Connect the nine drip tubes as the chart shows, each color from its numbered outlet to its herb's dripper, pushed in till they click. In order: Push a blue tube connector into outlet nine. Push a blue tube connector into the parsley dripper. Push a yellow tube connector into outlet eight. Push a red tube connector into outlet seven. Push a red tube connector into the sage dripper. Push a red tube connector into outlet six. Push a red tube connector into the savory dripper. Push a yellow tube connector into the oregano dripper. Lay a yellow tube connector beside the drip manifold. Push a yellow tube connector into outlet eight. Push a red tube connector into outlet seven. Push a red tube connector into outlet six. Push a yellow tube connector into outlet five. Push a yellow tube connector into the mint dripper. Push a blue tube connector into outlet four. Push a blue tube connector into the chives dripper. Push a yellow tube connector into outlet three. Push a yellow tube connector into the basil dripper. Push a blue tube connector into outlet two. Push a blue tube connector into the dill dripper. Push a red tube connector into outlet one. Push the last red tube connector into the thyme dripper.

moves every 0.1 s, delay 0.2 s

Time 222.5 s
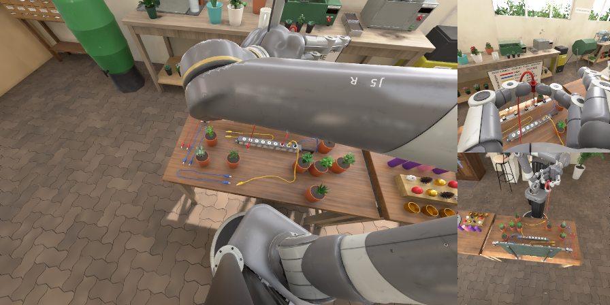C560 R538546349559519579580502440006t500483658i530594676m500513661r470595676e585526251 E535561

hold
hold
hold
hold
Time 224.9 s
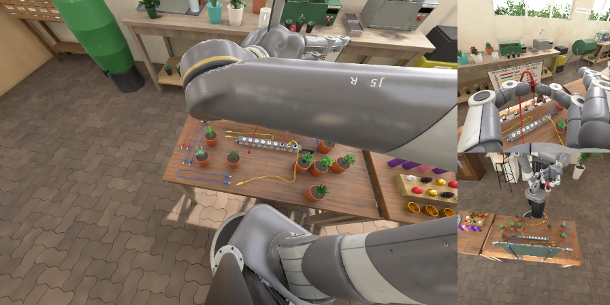C560 R538546349559519579580502440006t500482659i530594676m500512660r470595676e585526251 E535561

hold
Rt500508495m500489493
hold
hold
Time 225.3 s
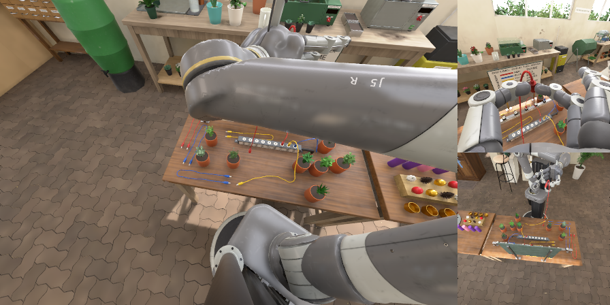C560 R538546349559519579580502440006t500482659i530594676m500512660r470595676e585526251 E535561

hold
hold
hold
hold
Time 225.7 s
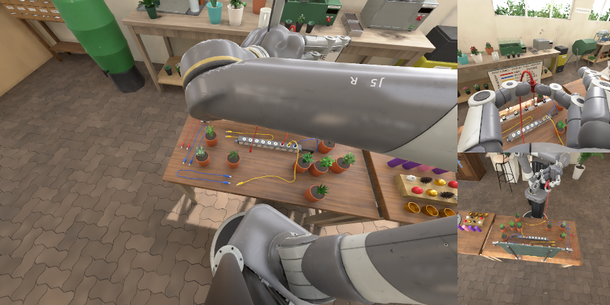C560 R538546349559519579580502440006t500482659i530594676m500512660r470595676e585526251 E535561

hold
hold
Rm500489495
hold
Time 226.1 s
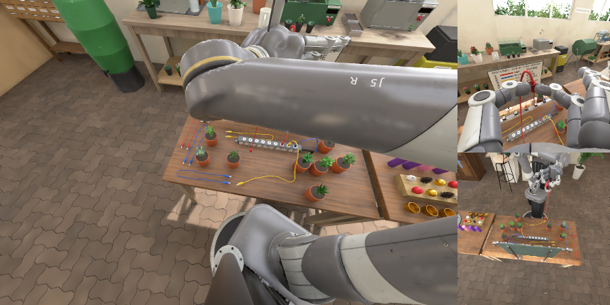C560 R538546349559519579580502440006t500482659i530594676m500512660r470595676e585526251 E535561

hold
hold
hold
hold
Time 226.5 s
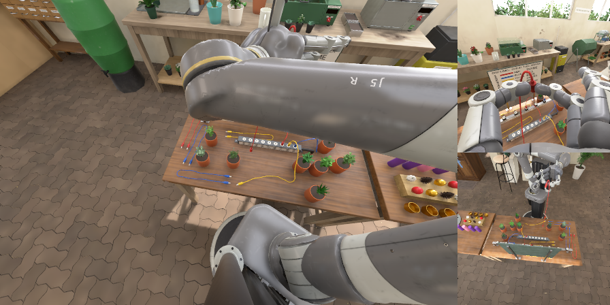C560 R538546349559519579580502440006t500482659i530594676m500512660r470595676e585526251 E535561

hold
hold
hold
hold
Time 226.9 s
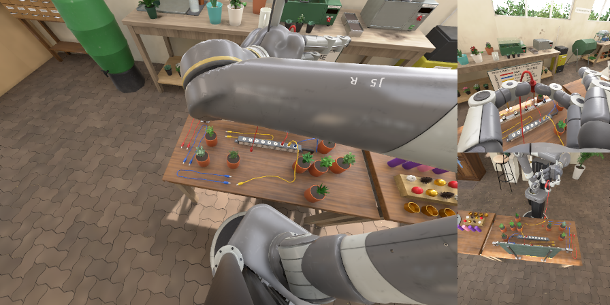C560 R538546349559519579580502440006t500482659i530594676m500512660r470595676e585526251 E535561

hold
hold
hold
hold
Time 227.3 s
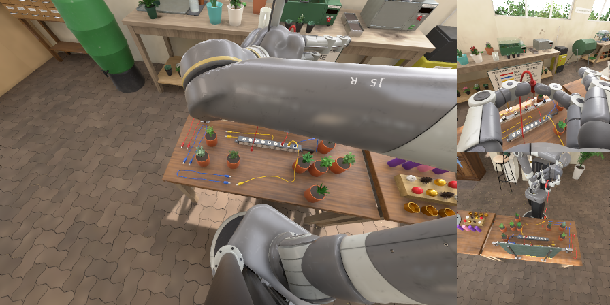C560 R538546349559519579580502440006t500482659i530594676m500512660r470595676e585526251 E535561

hold
hold
hold
Rt500509494m500490494
hold
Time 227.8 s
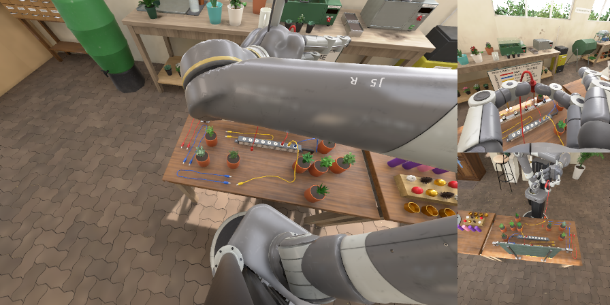C560 R538546349559519579580502440006t500482659i530594676m500512660r470595676e585526251 E535561

hold
hold
hold
R500504499499500501500
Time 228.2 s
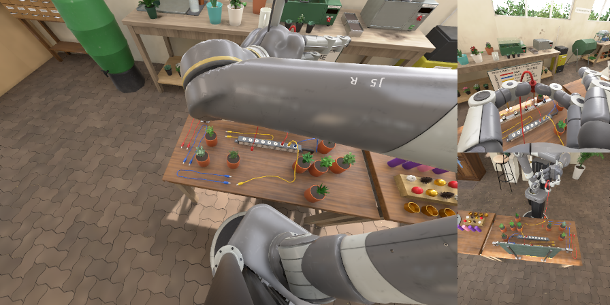C560 R538546349559519579580502440006t500483659i530594676m500512660r470595676e585526251 E535561

R501510499498500503500
R501518498497500505500
R501525497495500506500
R499529496494500507500
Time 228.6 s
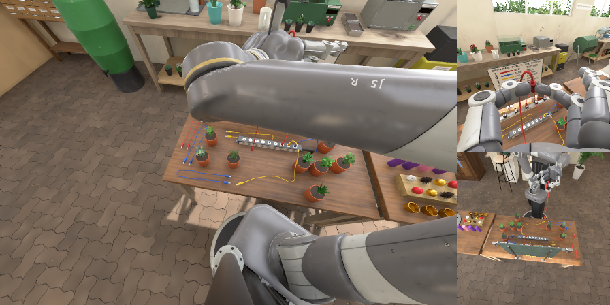C560 R538550349558524578580504440006t500483659i530594676m500512660r470595676e586526251 E535561

R499530496493500507500t500509494m500488494
R498531496492500507500t500511493m500486492e504502505
R498530496493501507500t500512492m500484490e503502506
R500530495493502507500t500513491m500481488
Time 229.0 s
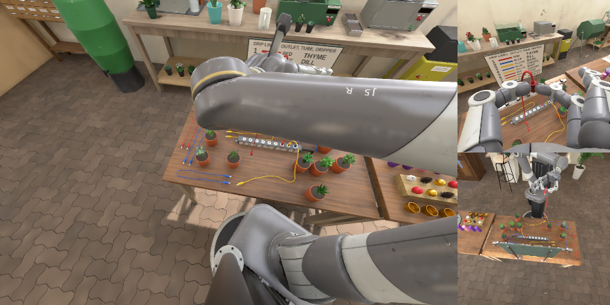C560 R537562347555535576579505439006t500483659i530594676m500512661r470595676e587526251 E535561

R503530495494503507500t500515490m500479486
R510528496495506509500t500516489m500477484
R516527497496509511500
R519526497497510511500
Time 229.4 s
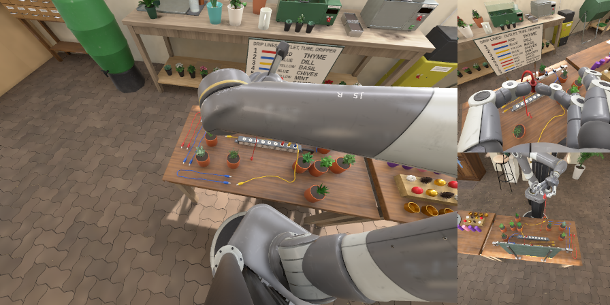C560 R539577345554549568575509434006t500483658i530594676m500513661r470595676e588527253 E535561

R520525496498511511500
R519523495499511511500e509504498
R518523494499511510500e509504498
R518524495498511509500
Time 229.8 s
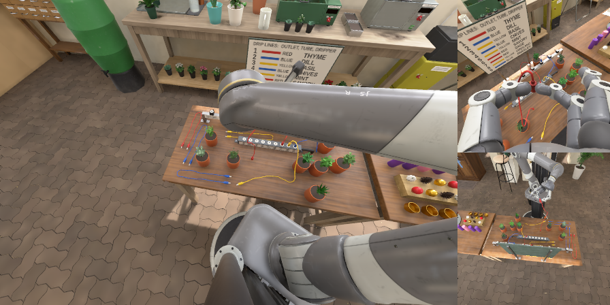C560 R546587344555559559562518424006t500483658i530594676m500513661r470595676e590528251 E535561

R518525496498512508500
R519528500498513506500
R521532504496513504500
R522536506495513501500e480493512
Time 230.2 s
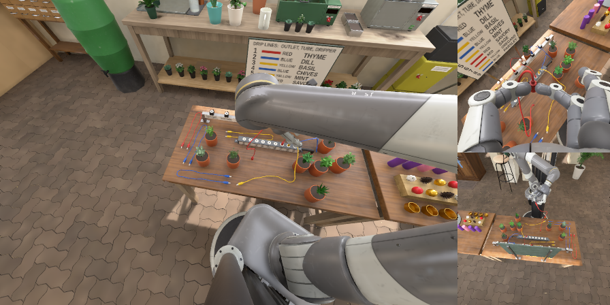C560 R554599342556567548545523414006t500483658i530594676m500513661r470595676e592529250 E535561

R523538506495513500500
R523536504496512499500
R522532502496511498500e478496518
R520528502497509498500e493504526
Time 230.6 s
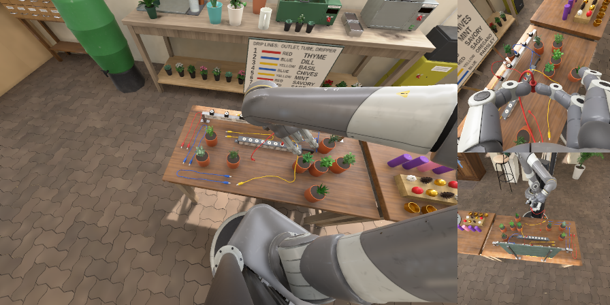C561 R566617344565571529524517404006t500483658i530594676m500513661r470595676e579524256 E535561

R518527506498508498500e509513535
R517527510498508498500e514518539
R513526519498507497500t500514490m500478486r500499500e510522544
R510526529500505496500t500516489m500476484e506525549
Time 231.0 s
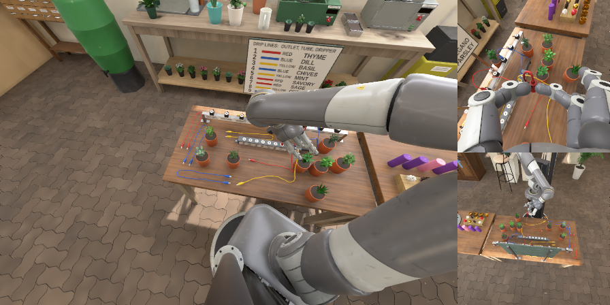C560 R574629346570569516511512401006t500483658i530594676m500513661r470595676e579529271 E535561

R507527534501504494500e502529551
R506528535501503493500r500501500e494530549
R504530535500501492500e488531546
R502532535500500490500e486535546
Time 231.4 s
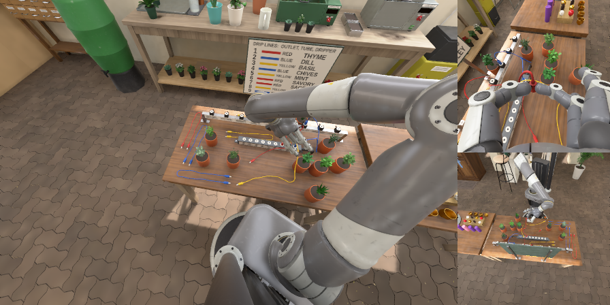C561 R578640358576564510504511401006t500483658i530594676m500513661r470594677e581538287 E535561

R501534534501499488500e483539546
R500536532502498487500e479541543
R497537526502498488500e478541537
R495537519501497490500e480540531
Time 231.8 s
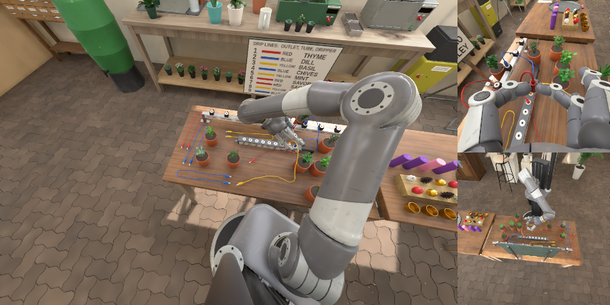C561 R580654373586551509505510401006t500483658i530594676m500513661r470595677e574554308 E535561

R493539512501497494500e484536524
R490540507e488533519
R489540503501499500500e490532516
R490540502e491531514
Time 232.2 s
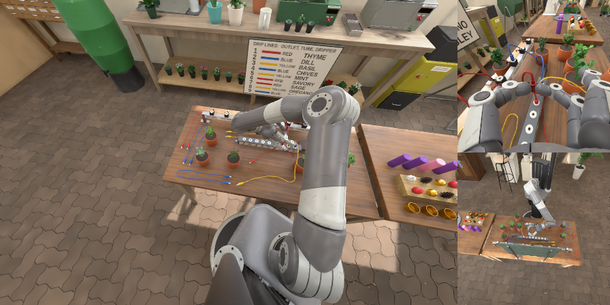C561 R577673380591540511508510401006t500483658i530594676m500513661r470595677e564575325 E535561

R493535501e493528511
R496529500e496523508
R498520500t500515490m500477485
R499512500t500512493i500498501m500482489r500498501
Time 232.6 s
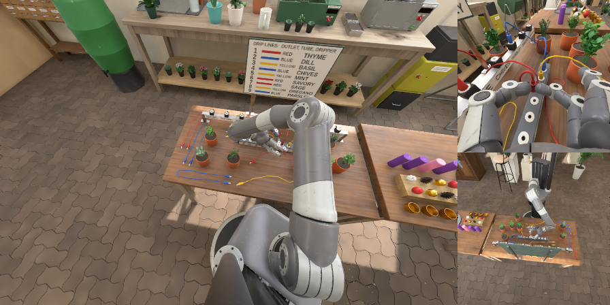C561 R574687381591539512508511401006t500483658i530594676m500513661r470595677e561585329 E535561

R499506500t500509494m500486492r500497501
Rt500508495m500488493r500498500
Ri500501500
Rr500502499
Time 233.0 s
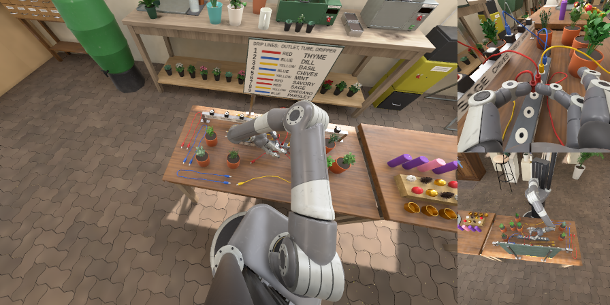C561 R573692381591540512509511401006t500483658i530593677m500513661r470593677e560590330 E535561

hold
R500501500499500500500
R500503500498500500500
R500506500498500500500
R501508500498500499500
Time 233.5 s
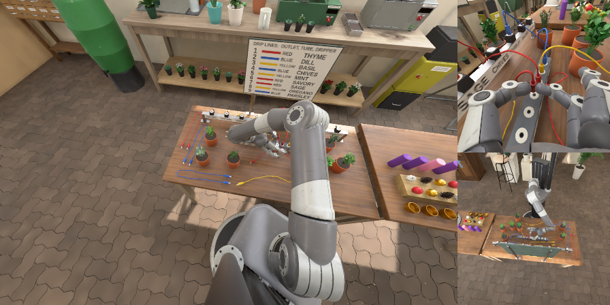C560 R573692381591540512509510401006t500483658i530594677m500513661r470594676e560590331 E535561

R501507500
R500505500499500500500
hold
Rt500509495m500486492
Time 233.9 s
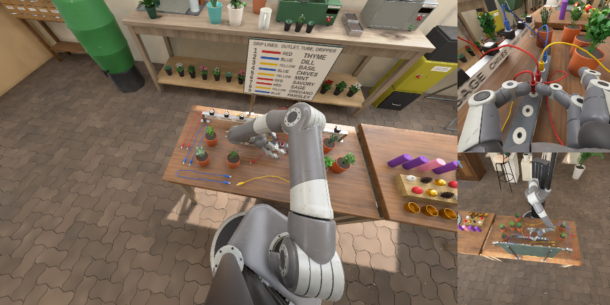C561 R574695381591539511509507401006t500483658i530594677m500512661r470594676e559593331 E535561

R500501500t500507495m500488493
hold
hold
hold
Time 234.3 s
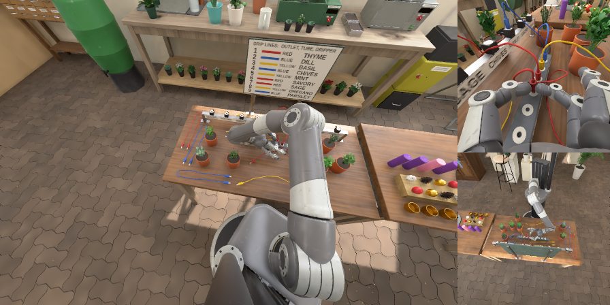C560 R573696381591540511509507401006t500483658i530594677m500513661r470594676e559594332 E535561

Rt500508495m500487492
R501500500t500507496m500488493
hold
R500501500
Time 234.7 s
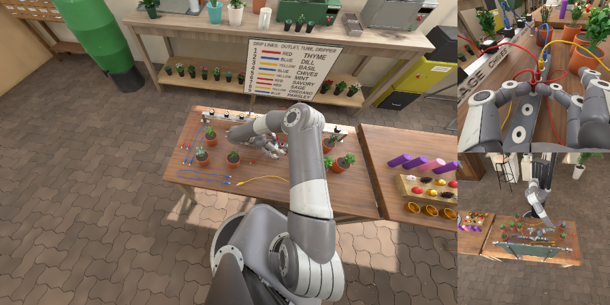C560 R573696381591540511509507401006t500483658i530594677m500513661r470594676e559594331 E535561

R500503501
R500506501t500508496m500487493
R500509500t500510494m500485491e502510502
R500509500t500508495m500487493
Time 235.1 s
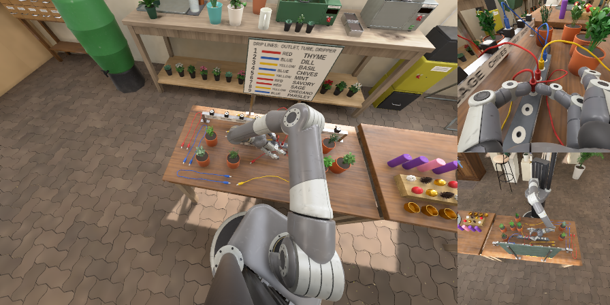C560 R573696381591540511509507401006t500483658i530594677m500512660r470594676e559594332 E535561

R501509500t500510494m500485492
Rt500511493m500483490
Rt500513492m500481488
R500500501t500514491m500479487
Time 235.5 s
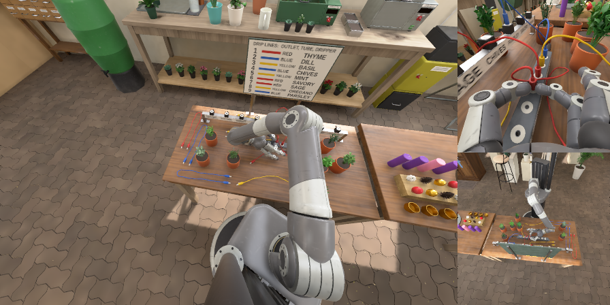C560 R573699381591539511509507401006t500483659i530594677m500512660r470594676e559597332 E535561

R500497501t500516489m500477485
R501496501
hold
hold
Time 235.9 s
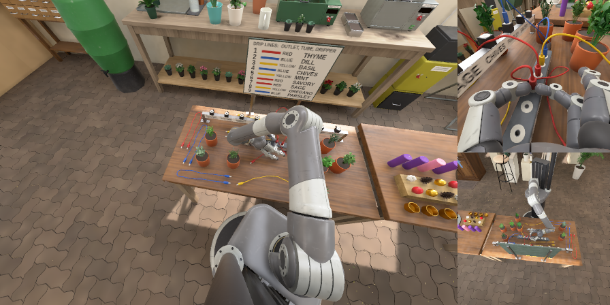C561 R573699381591540510509507401006t500483659i530594677m500512660r470594676e559597332 E535561

R500499500
Rt500514491m500480488
Rt500506497m500491496
Rt500499500m500501500
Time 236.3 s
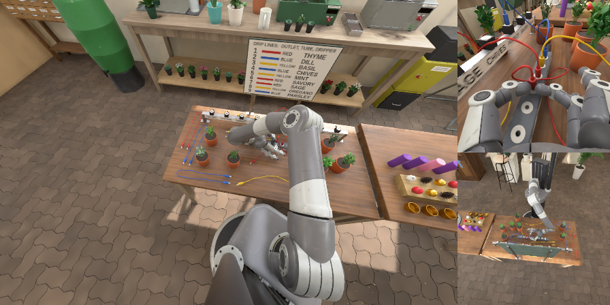C560 R573698381591540511509507401006t500483659i530594677m500512660r470594676e559596332 E535561

Rt500498500m500502500
Rt500496500m500504500
Rt500495500m500505500
Ri500513493m500505500r500513494
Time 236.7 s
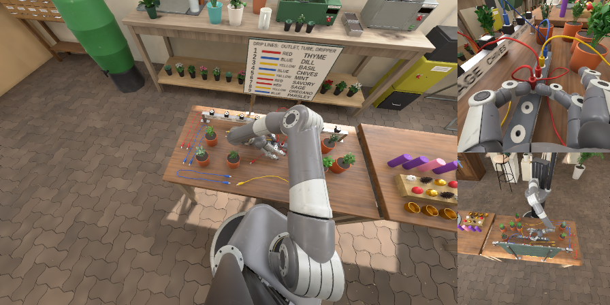C560 R573698381591540511509507401007t500483659i530594677m500513660r470594676e559596332 E535561

Rt500498499i500519490m500504500r500520489
Ri500523486r500520488
Ri500515489r500515489
Ri500507494r500512491
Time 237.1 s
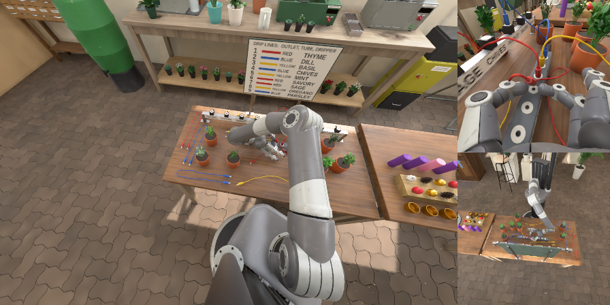C561 R573698381591540511509507401017t500478659i530609669m500519660r470608669e559596332 E535561

R501498500i500505496r500509493
R501496500i500506495
R502493500i500505496r500502498
R502492500i500505496
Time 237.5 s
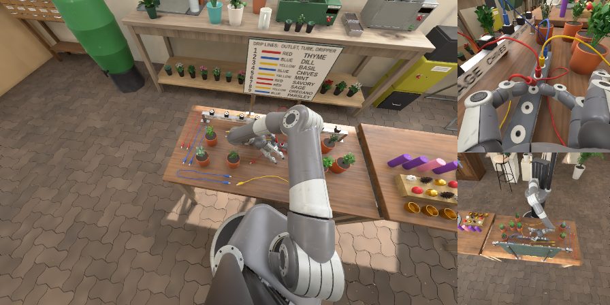C561 R573698381591540511509507401018t500478658i530617664m500519660r470623658e559595332 E535561

R502493500i500505496
R502494500i500505496r500503497
hold
Ri500502498
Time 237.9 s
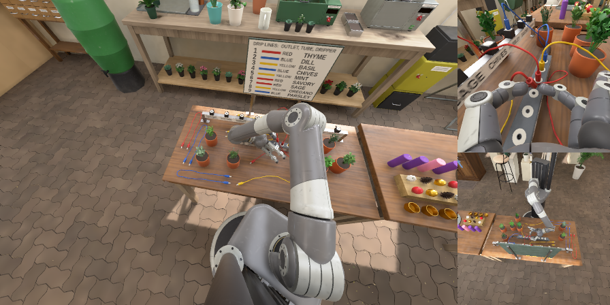C560 R574695381591540511509507401018t500478658i530621660m500519660r470622659e560593331 E535561

R500500499
hold
Ri500503497
hold
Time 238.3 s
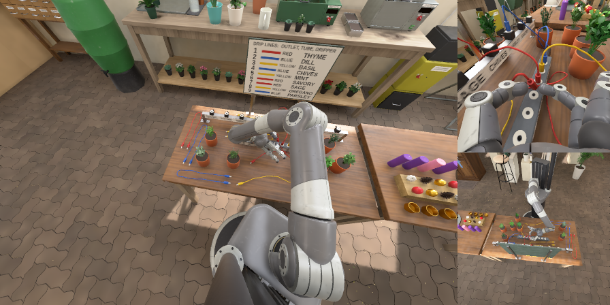C561 R574694381591540511509507401018t500478658i530623659m500519660r470622659e560592331 E535561

Rt500505500i500502498m500495500r500502498
hold
Rt500505500m500495500
Rt500504500m500495500r500503497
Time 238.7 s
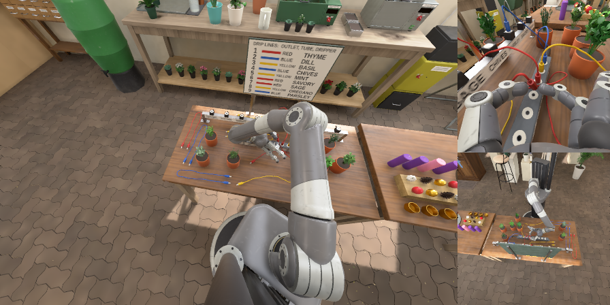C560 R574694381591540511509507401014t500480658i530622659m500517660r470622660e560592331 E535561

Rt500504500m500495500
Rt500503498i500502498m500493497r500502498
Rt500510494i500499501m500484490r500499500
Rt500515490i500495504m500476484r500496503
